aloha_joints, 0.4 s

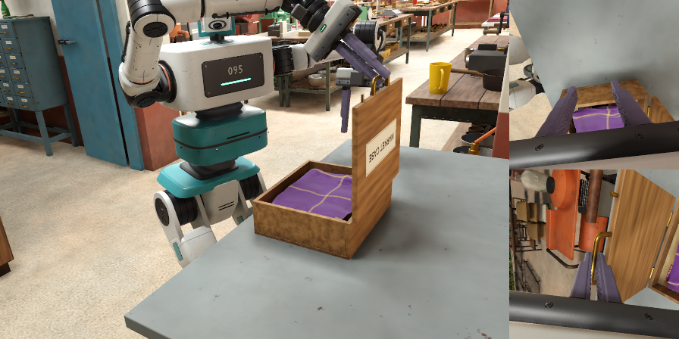R joints 129 12 -101 87 -95 61 -27, 589 62 362, 72 26 -64, -61 -21 -76, 9. L joints 100 65 -83 121 104 -90 -12, 388 229 164, 7 -18 -98, 94 34 0, 61. Torso joints 301. Base. Camera 1154 -669 538, -75 53 -38, 60 80 -6
[1.748, 1.135, -1.451, 2.114, 1.823, -1.576, -0.213, 0.47, 2.246, 0.206, -1.770, 1.515, -1.655, 1.071, -0.474, 0.07, 0.301, 0.000, 0.000, 0.000]

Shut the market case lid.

[1.747, 1.135, -1.452, 2.114, 1.821, -1.576, -0.213, 0.47, 2.315, 0.322, -1.690, 1.739, -1.417, 1.269, -0.461, 0.00, 0.302, 0.000, 0.000, 0.000]
